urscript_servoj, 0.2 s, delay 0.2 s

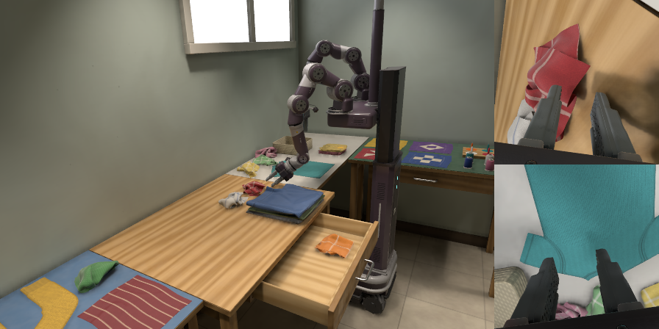R joints -29 22 38 101 0 19 28, 354 -25 1013, 0 0 -100, -2 100 0, 41. L joints 44 56 81 55 -19 -62 85, 361 392 821, 72 30 -63, -58 -24 -78, 33. Torso joints 860. Base. Camera -476 1810 1485, 54 -78 -32, -83 -55 -7
servoj([-0.5075, 0.3808, 0.6618, 1.7667, 0.0041, 0.3297, 0.4874]) # right
rq_move(143) # right
servoj([0.7694, 0.9703, 1.4111, 0.9643, -0.3280, -1.0856, 1.4885]) # left
rq_move(166) # left
set_torso([0.860])
set_base([0.000, 0.000, 0.0000])

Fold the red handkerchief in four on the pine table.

servoj([-0.5077, 0.3819, 0.6613, 1.7655, 0.0039, 0.3306, 0.4879]) # right
servoj([0.7692, 1.1050, 1.4094, 0.8535, -0.3084, -1.2253, 1.4841]) # left
rq_move(158) # left
